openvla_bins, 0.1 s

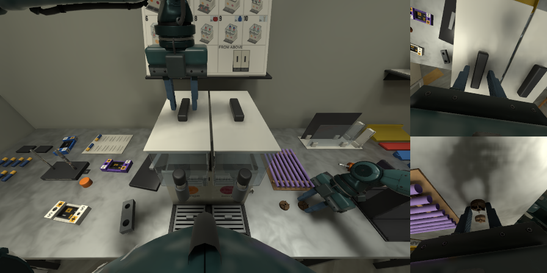R 370 250 505, -48 69 54, 9 66 -75, 32. L -52 -79 334, 0 75 66, 100 0 0, 40. Base. Head 0 41. Camera 532, 0 -75 -66

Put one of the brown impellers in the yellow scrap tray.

128 118 120 128 128 128 0 128 122 122 128 128 128 94 128 128 128 128 128
